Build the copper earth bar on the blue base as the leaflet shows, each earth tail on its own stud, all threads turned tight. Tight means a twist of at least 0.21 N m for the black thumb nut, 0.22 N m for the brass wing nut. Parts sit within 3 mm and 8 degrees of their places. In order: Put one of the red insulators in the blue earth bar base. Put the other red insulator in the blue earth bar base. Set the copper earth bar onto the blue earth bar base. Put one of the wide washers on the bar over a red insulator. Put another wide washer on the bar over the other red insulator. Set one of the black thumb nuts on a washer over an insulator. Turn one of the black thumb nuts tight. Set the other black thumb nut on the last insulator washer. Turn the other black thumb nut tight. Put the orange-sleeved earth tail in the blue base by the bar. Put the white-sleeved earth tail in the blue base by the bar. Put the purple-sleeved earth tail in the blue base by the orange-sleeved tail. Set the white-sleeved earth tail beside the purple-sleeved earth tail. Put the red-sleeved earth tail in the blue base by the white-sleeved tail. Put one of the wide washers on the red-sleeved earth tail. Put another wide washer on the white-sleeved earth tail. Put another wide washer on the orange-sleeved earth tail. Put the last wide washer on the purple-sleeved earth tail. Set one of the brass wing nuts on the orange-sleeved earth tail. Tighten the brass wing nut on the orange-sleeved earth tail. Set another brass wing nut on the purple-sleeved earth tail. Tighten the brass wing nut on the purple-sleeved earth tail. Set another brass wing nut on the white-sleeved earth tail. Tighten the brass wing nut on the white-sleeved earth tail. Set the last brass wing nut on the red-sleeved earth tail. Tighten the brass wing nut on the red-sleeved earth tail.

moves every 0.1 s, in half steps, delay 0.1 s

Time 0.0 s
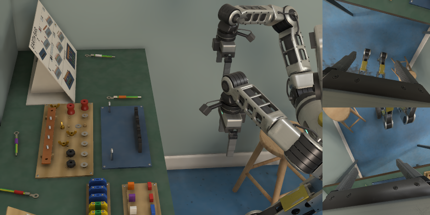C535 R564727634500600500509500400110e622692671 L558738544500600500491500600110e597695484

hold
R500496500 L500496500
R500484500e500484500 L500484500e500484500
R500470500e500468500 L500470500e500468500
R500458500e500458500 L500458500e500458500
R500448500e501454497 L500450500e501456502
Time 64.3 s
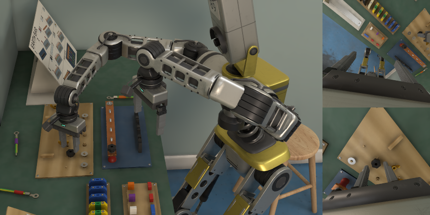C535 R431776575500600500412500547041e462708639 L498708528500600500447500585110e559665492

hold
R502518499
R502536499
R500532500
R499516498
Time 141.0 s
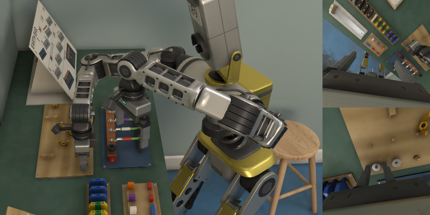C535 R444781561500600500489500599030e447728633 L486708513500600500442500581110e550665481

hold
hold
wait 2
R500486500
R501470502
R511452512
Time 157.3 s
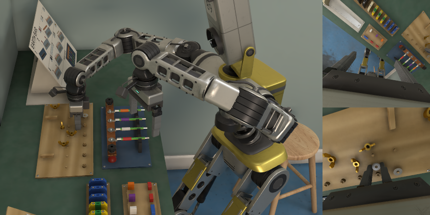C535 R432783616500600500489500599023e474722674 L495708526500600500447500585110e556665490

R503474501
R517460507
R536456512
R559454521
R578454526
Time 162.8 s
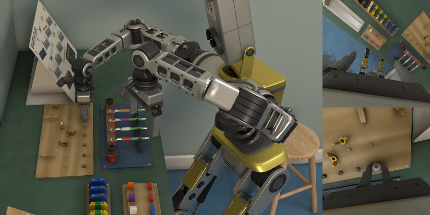C535 R437781630500600500488500599023e483717685 L495708526500600500447500585110e556665490

hold
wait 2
R500486500
R502470499
R515462490
R532460476
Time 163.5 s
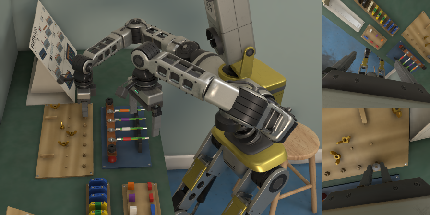C535 R438776630500600500488500599023e484716685 L495708526500600500447500585110e556665490

R554458462500502500500
R568458450e495492498
R579464444e489492492
R578472442
R566488453
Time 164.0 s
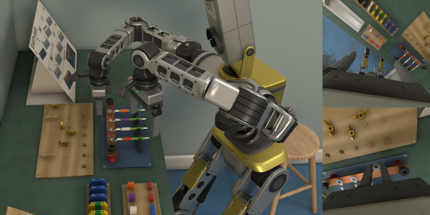C535 R456766617499600501489499599023e482714684 L495708526500600500447500585110e556665490

R549502465
R526514481
R510518493499500498500
R502512499
R498504501
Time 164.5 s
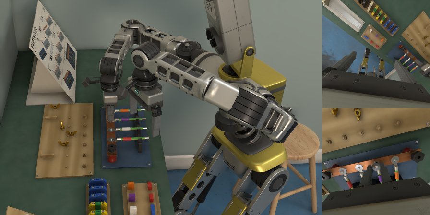C535 R463769612500600500489500599023e480716682 L494708526500600500447500585110e556665490

hold
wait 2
R499502503
R499506503501500502500
R499510503
R500512500
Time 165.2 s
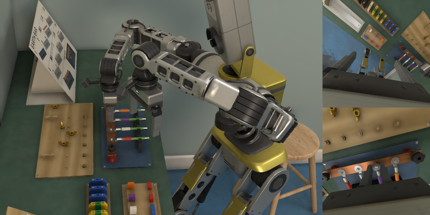C535 R463770612499600500489500599023e481716682 L495708526500600500447500585110e556665490

R500512500
R500512500
R500510500
R500506500
hold
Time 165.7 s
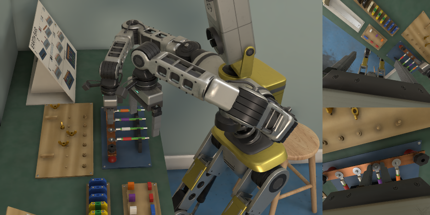C535 R463772612499600500489500599023e481716682 L495708526500600500447500585110e556665490

hold
R500500500500500500511
hold
hold
hold
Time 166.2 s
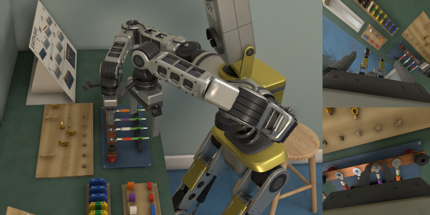C535 R463772612499600500489500599034e481716682 L495708526500600500447500585110e556665490

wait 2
R500486500
R496472500500496500492
R476466502500470500500
R451470501500442500500
R427482503502418499500
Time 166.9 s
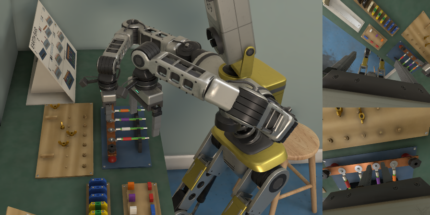C535 R458766613499600500468500595026e480716681 L495708526500600500447500585110e556665490

R408492506502402499500
R401500505500394500500
R399506506500394500500
R399514506500394500500e470504461
R401520505500394500500
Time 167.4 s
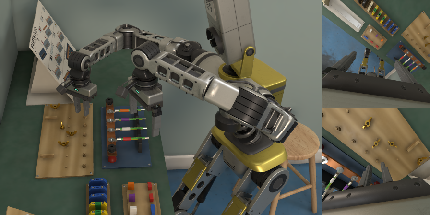C535 R432767614501600500405501530026e473718673 L495708526500600500447500584110e556665490

R414526505498402501500
R437534504499418503500
R461534503501446502500
R485528501501476502500
R497518499
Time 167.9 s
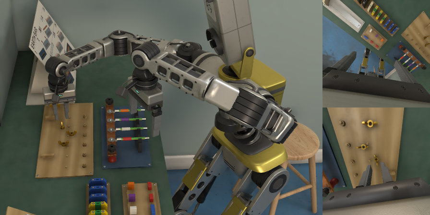C535 R417774615500600500405501470026e468720666 L494708526500600500447500585110e556666490

hold
R500502500
hold
hold
R500510500
R502526499
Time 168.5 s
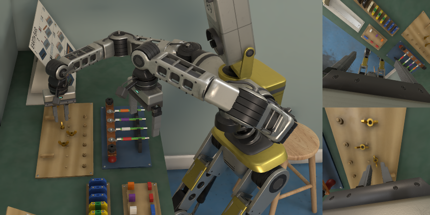C535 R417776615500600500405500470026e469721666 L495708526500600500447500585110e556666490

R502530499
R500520500
R499508498
hold
hold
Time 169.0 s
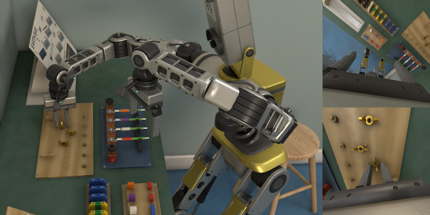C535 R418781615500600500405500470026e469722666 L495708526500600500447500585110e556666490

R501500502500500500474
hold
hold
hold
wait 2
R500486500
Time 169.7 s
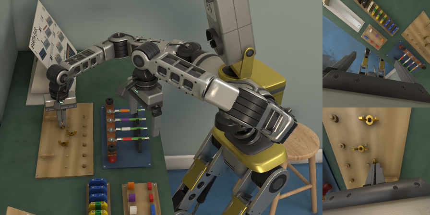C535 R418781615500600500405500470003e469722666 L495708526500600500447500585110e556666490

R503470501500496500500
R518460504500474500500
R539456509500448500500
R563456516499426498500
R584458521499410498500
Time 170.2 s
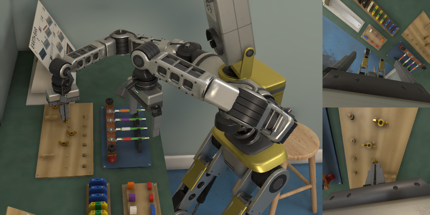C535 R423772616499600500416500446003e472719672 L494708526500600500447500585110e556666490

R596462523500402500500
R600466526502398499500
R600474526501400497500
R596482523501404497500
R583496519500418500500
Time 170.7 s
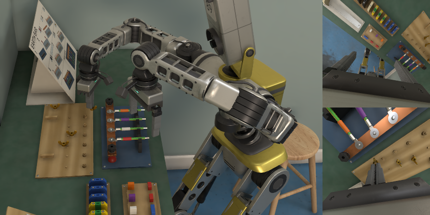C535 R449763623499600500490500400003e486713687 L495708526500600500447500585110e556666490

R562510514500436500500
R533518507501464497500
R510520502501486497500
hold
R500504500
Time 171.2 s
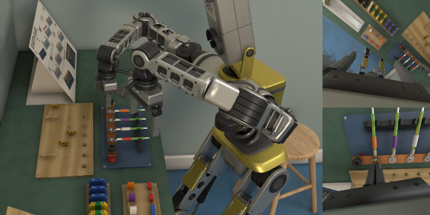C535 R460766625500600500530500405003e490712691 L494708526500600500447500585110e556666490

hold
hold
hold
R498504501
R496508502
R496510502
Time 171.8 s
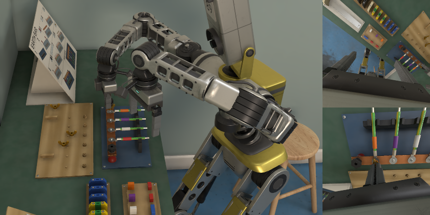C535 R460767626500600500530500405003e490712691 L495708526500600500447500585110e556666490

R498510501
R500508500
R500504500
R500504500499500498500
hold
hold
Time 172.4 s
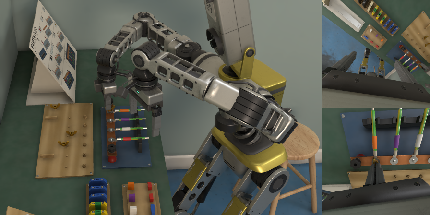C535 R459768626500600500530500404003e490712691 L495708526500600500447500585110e556666490

R499504503500532500500
R498504505499578498500
R499504507499608498500
R500504509499618498500
R502504508499620498500
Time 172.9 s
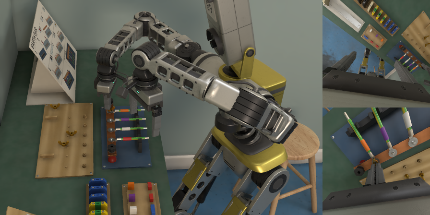C535 R460768627500600500462500408003e492711692 L495708526500600500447500585110e556666490

R504504507499622498500
R506504506500622500500
R507504505498620501535
R505504502498590501500
R503502501500542500500
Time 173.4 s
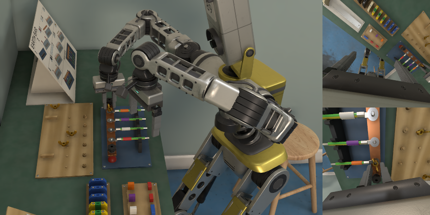C535 R461769628499600499401499485038e494710693 L494708526500600500447500585110e556666490

hold
hold
R495498487
R489494467
R481494460
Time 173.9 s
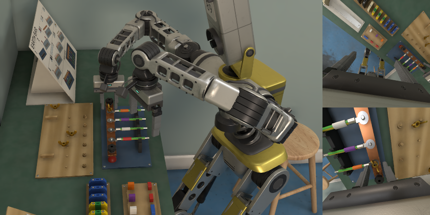C535 R460768625500600499401499489038e491712691 L495708526500600500447500585110e556666490

R474498464e459514470
R467500481e471506479
R461500503e487500493
R467500527
R481500544
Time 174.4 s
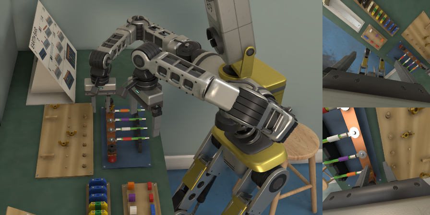C535 R452768623500600499401500489038e486713687 L494708526500600500447500584110e556665490

R500500547
R518502542
R534502521
R539502497
R534502475
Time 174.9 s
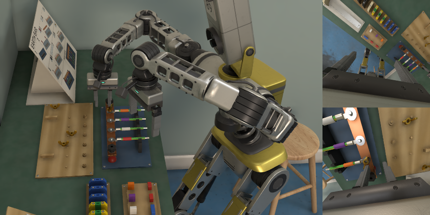C535 R457768630499600499401499489037e493710693 L494708526500600500447500585110e556665490

R522500456
R501500452
R481500456
R466500479
R461500503
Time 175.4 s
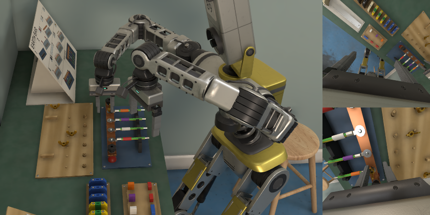C535 R457768621500600500401500489039e487713688 L495708526500600500447500585110e556665490

R466500525
R481500544
R501500549
R518500542
R533502519
